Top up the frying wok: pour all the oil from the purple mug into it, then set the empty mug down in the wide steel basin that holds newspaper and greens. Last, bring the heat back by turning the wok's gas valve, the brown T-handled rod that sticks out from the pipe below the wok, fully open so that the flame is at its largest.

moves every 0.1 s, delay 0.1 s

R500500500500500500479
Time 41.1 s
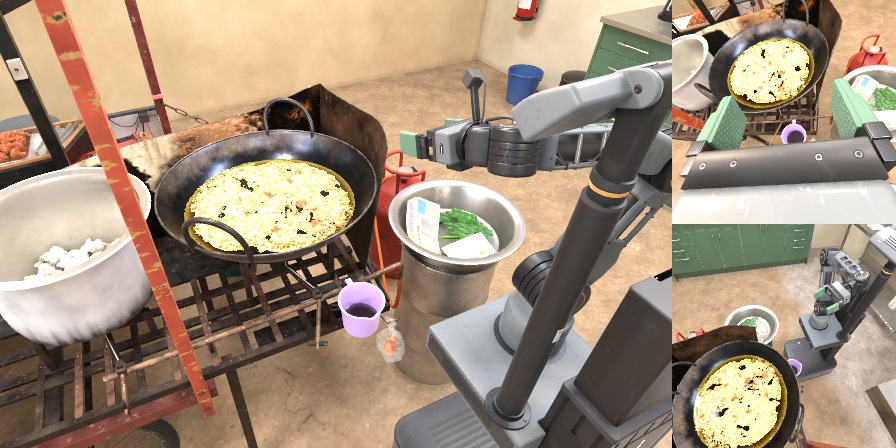C540 R540603434449531580585504553094e643608421

R501502501499502501500
R502506504496506503460
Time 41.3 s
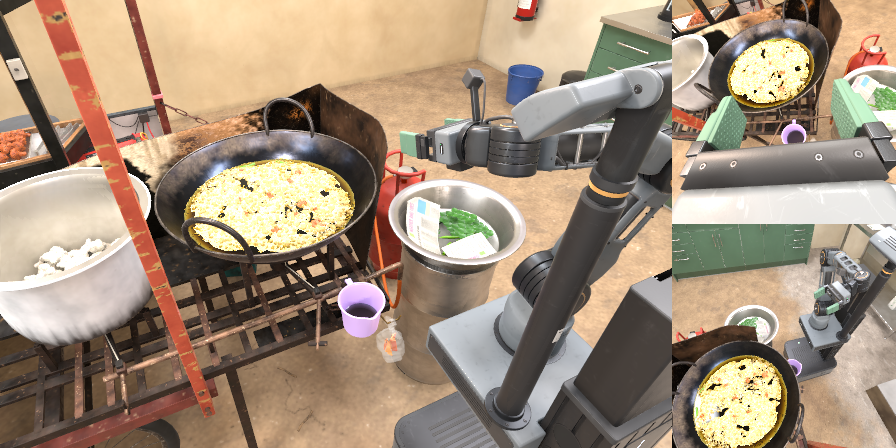C540 R540603435450531580585505552094e643608420

R503514507492512507460
R504521509488518511460
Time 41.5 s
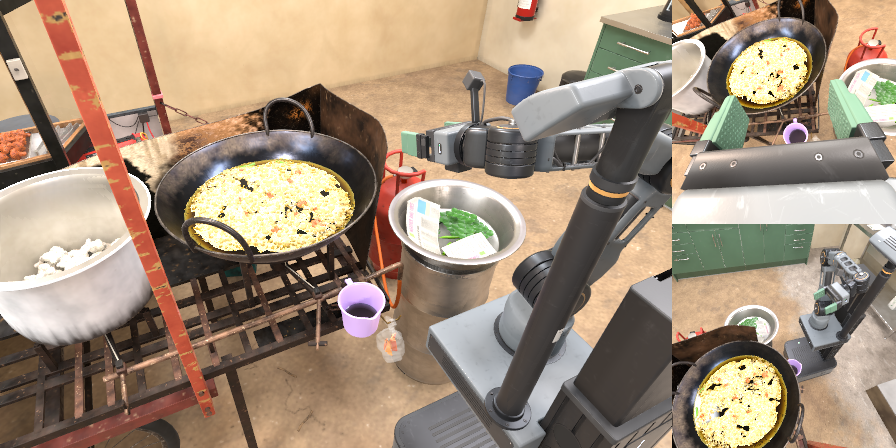C540 R541606436455534583589512544079e642607419

R506527511485524514462
R507532513483529517500
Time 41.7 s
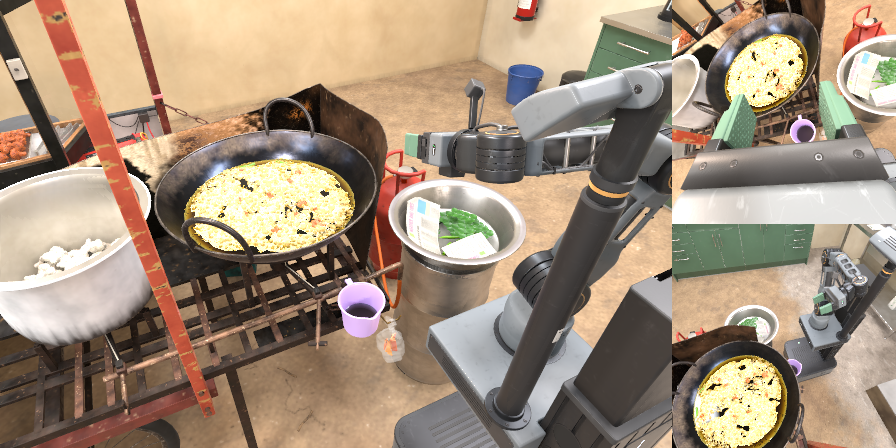C540 R542612438466539585593526526061e639606417

R508536512482532518500
R508537511482533518500
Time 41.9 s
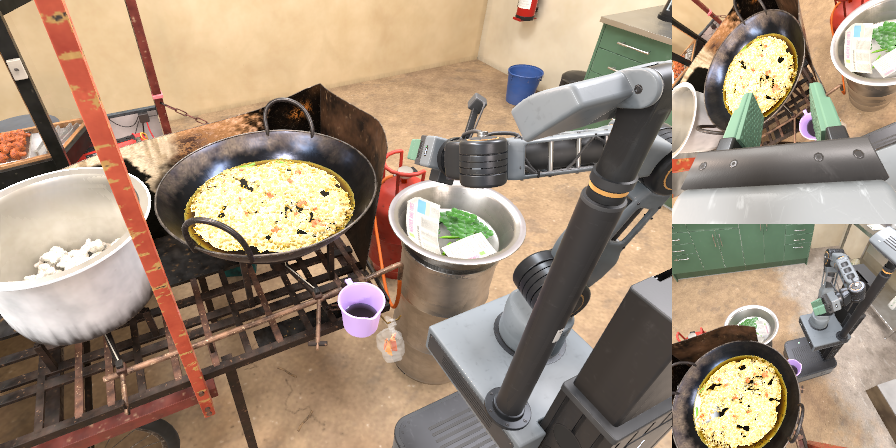C540 R544620441480548586592540499043e635604414

R508537509483533519500
R507538507483534519500
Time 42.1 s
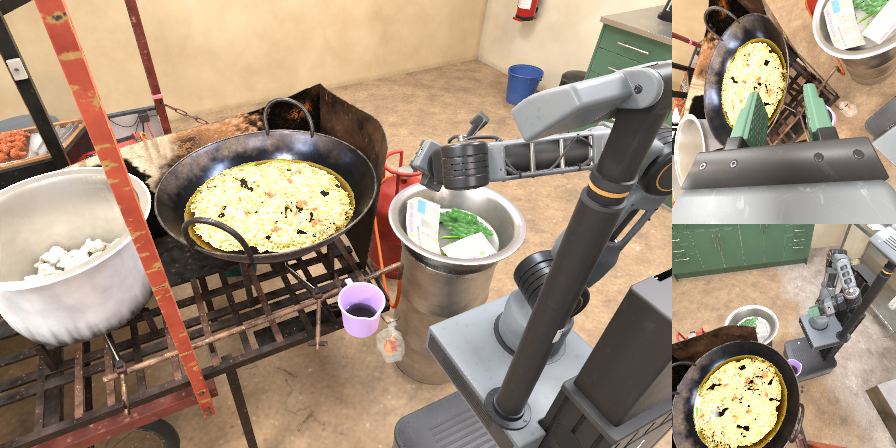C540 R545628443494557582581551470041e632603411

R506537506484534518500
R505536504485534517500
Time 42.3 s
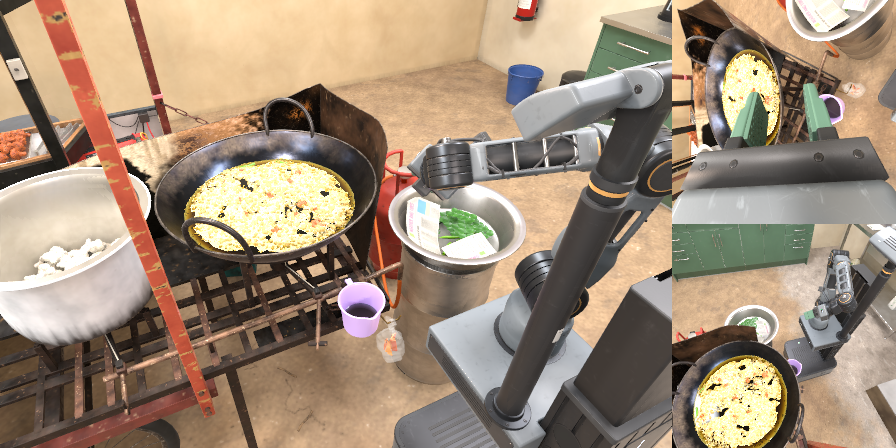C540 R546637445506567574562555445041e627602409

R505535503486534516500
R504535502486534516500
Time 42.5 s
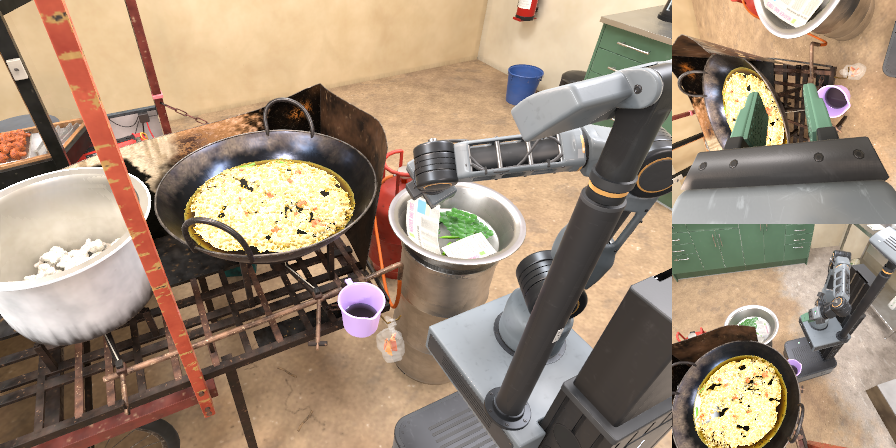C540 R548645445515576563539554425041e624601408

R502535501486535516500
R500535500487536516500
